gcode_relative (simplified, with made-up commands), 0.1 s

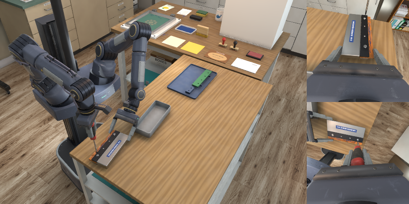R 534 -235 191, 1 0 -100, 57 -82 0, 29. L 504 -81 23, 26 -78 -58, -95 -31 0, 96. Camera 1221 -571 996, -53 53 -66, 71 71 1

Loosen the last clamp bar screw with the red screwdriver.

T1 G91 G1 X0.3 Y-0.4 Z-2.9 A0.0 B0.0 C0.0 S0.0
T2 G91 G1 X0.0 Y0.0 Z0.0 A0.0 B0.0 C0.0 S87.4
